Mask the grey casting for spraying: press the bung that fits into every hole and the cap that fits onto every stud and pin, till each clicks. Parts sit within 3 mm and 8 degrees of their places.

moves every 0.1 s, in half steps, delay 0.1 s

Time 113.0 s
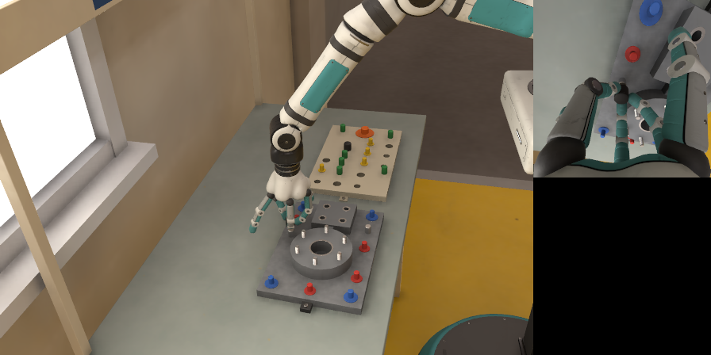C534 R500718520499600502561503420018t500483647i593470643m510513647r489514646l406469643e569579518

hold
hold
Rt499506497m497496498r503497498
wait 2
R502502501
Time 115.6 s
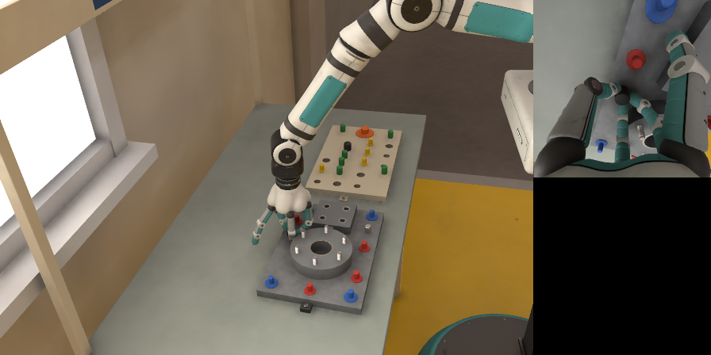C534 R500727520499600503561503420016t500484646i590471645m511513646r492513645l410471644e566586518

R503508499i499500501r507487492l501500501
R503502499t500520488r509486491
R503496499
R503492499
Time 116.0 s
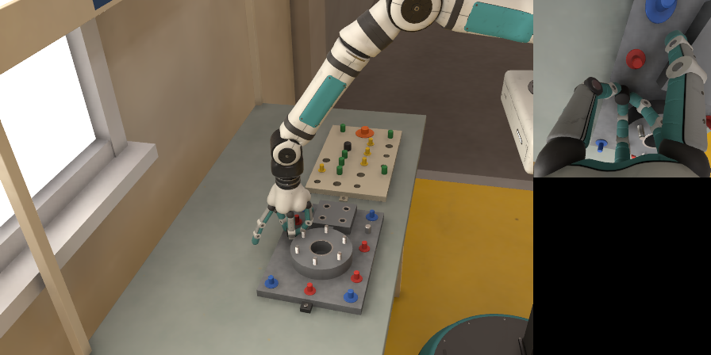C534 R500727520499600502561503420016t500484646i590471645m511513646r492513645l411471645e566586518

hold
hold
R503496499t500516491m490488492r507489494
R502498501t500506497m497496498r502496498
Rt500500499m500501500r500501500
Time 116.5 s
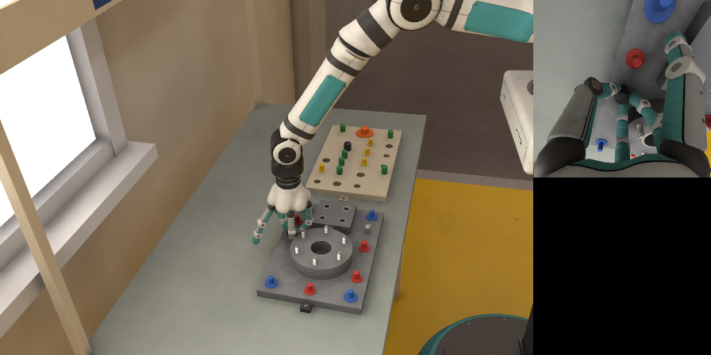C534 R500727520499600503561503420017t500483647i589471645m511513647r491513646l411471645e567586518

R502496501t500499500m500501500
R502486501m500501499r500501499
R503474502t500500499m500501499r499501499
R508460514500506500500t500498499m502502499r498502499
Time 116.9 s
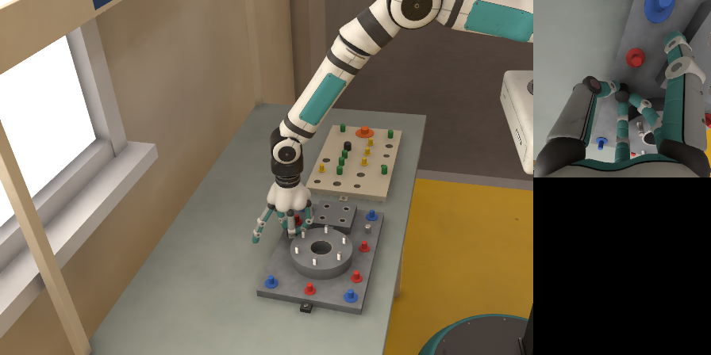C534 R500724520499600502561503421021t500481647i589471645m512514647r491515645l411471645e567583518

R518456533500514500500t500493499i508498496m504506500r495506501l492497496
R529460560498520499500t500491500i513496492m506509500r493508501l487496492
R539470582498524499500i513496492m504507501r494506502l483495489
R545482592499526502500i512496492m502504500r496504501l485495489
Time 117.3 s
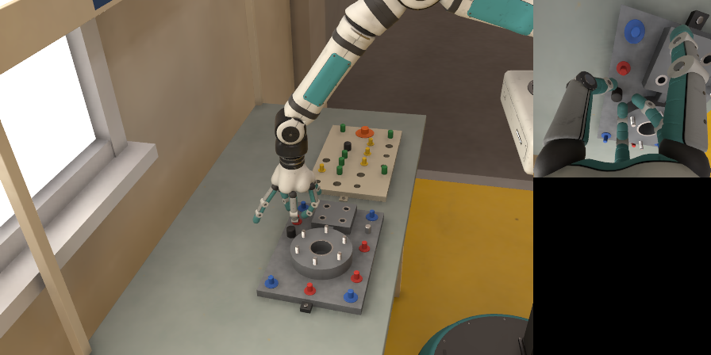C534 R506716531499600502549502413037t500473646i600468640m516521646r485521646l400467639e571575525

R547490593499526502500i512496491l489496491
R547494593498526499500i509497492m500501500l493498494
R546496594500524500500
R546500594500524500500i504499496
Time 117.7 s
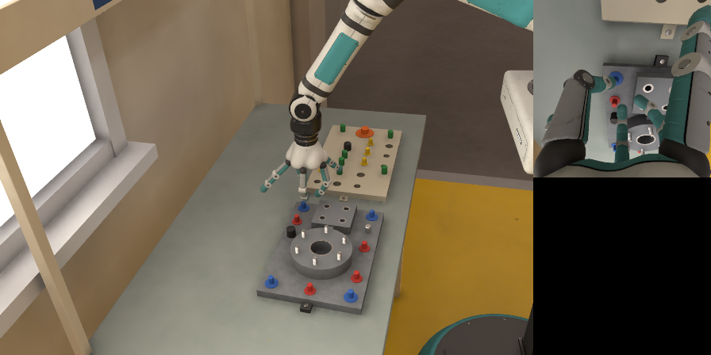C534 R515715552499600501531502405040t500472646i609465633m517523647r483523646l389464630e576570536

R547500593501526498500i502499498
R546498594501526498500
R546498594500524500500
R545498592500524500500i504499496
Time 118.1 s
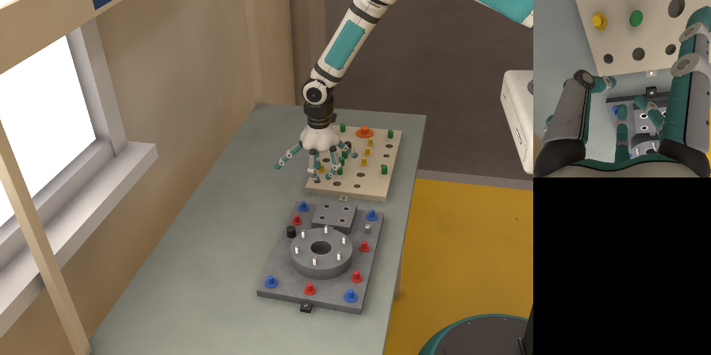C534 R525715572499600501512501401041t500472646i609464633m517523647r483523646l388464630e580569548

R545498592500526500500
R545498592500526500500
R547500593500526500500i502499498
R547500593500524500500
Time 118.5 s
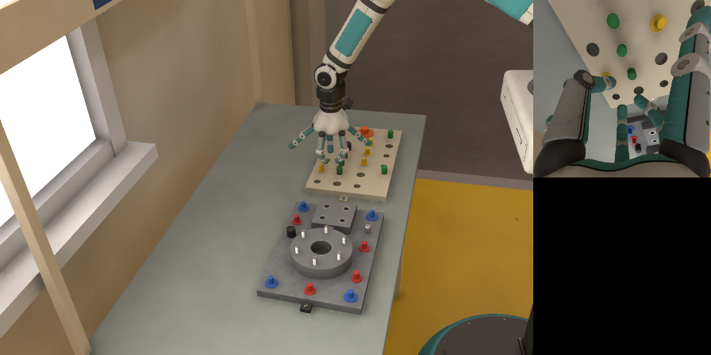C534 R535715592499600500493500400041t500472646i609465633m517523647r483523646l388464630e586570559

R545500592500524500500
R542502588501526498500i504499496
R540504580501526498500
R535506565500524500500
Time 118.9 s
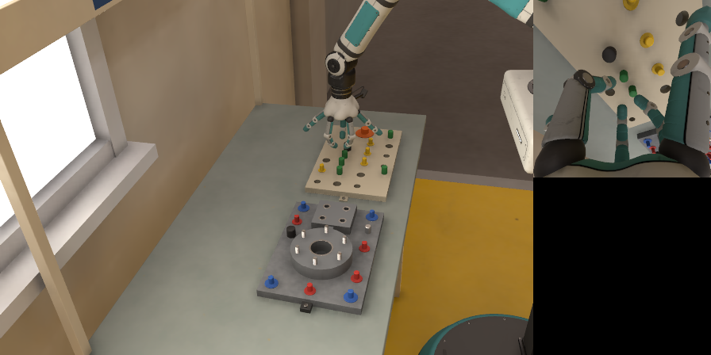C534 R544716612500600500474500403041t500472646i609464633m517523647r483523646l388464630e591573570

R526510551500522500500i503499498
R518514533500516500500
R509512517500510500500i504499497
R504506505
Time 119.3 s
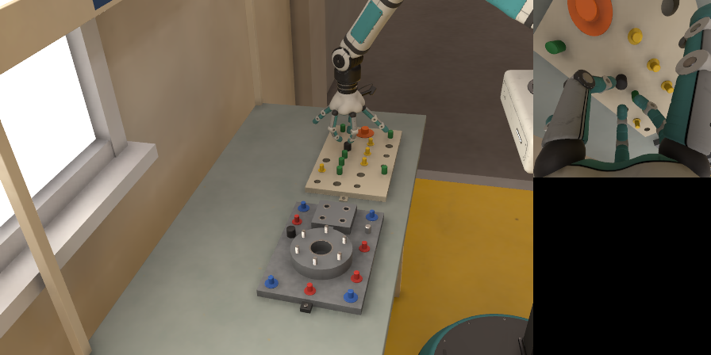C534 R548719620500600499462499408041t500472646i612464630m517523647r483523646l388464630e594577575

hold
hold
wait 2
R502498497
R500498496
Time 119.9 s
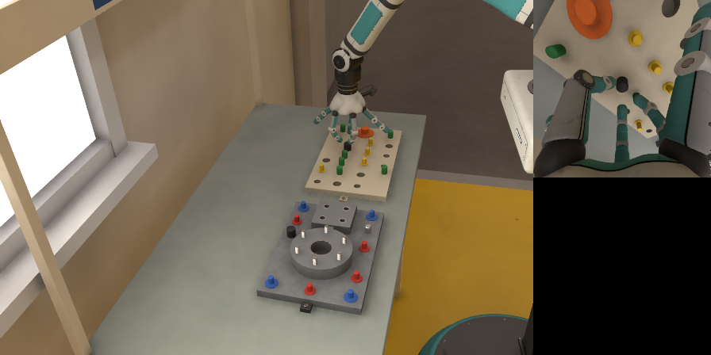C534 R548719620500600499461499408041t500472646i612464630m517523647r483523646l388464630e594577575

hold
hold
hold
R504512497t500502500m498497500r502498500
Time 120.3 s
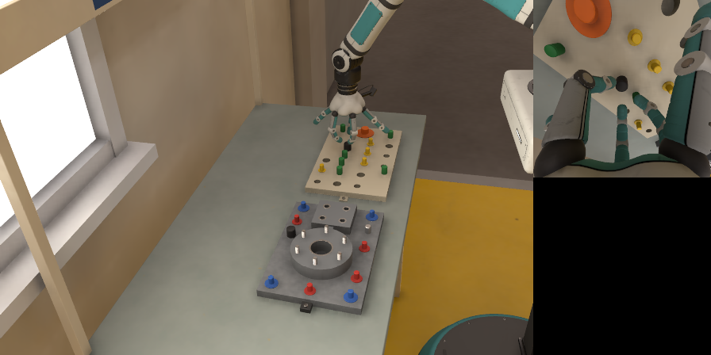C534 R547719620500600499461499408041t500472646i612464630m517523647r483523646l388464630e593577575

R504526497t500504500m497496500r502496500
R503528499m497496500r502496500
R502524501t500504500m497496500r503496500
R502516501502500501500t500504500m497496500r503496500
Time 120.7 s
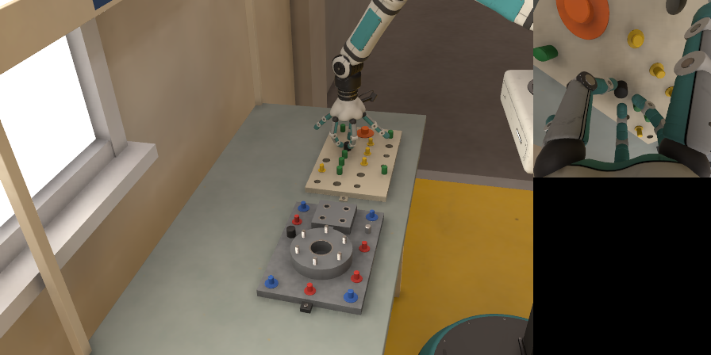C534 R548725620500600499461499408032t500476646i612464630m514519647r486519646l388464630e592582576

R501510498t500504500m497496500
R502502497t500504501m497496500r503496500
Rt500504501m497496500r503496500
Rt500504500m497495500r503496500
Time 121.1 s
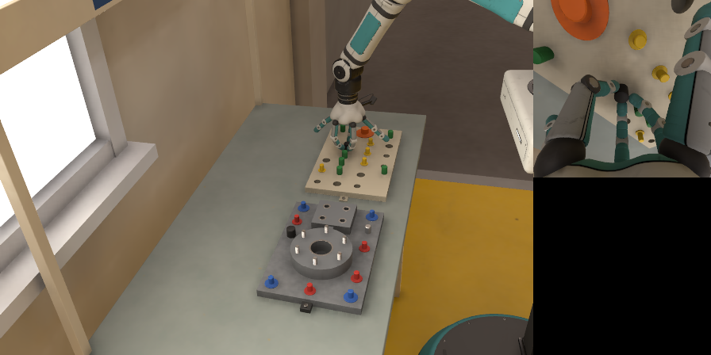C534 R548727620500600500462500408022t500480647i612464630m511515647r489515647l388464630e592583576

Rt500506500m497495500r503496500
Rt500503498i500500499m498498498r501498499
R501494498t500506496i498500501m497496496r503496497l503501503
R501486498t500506496i495501504m496495496l506502505
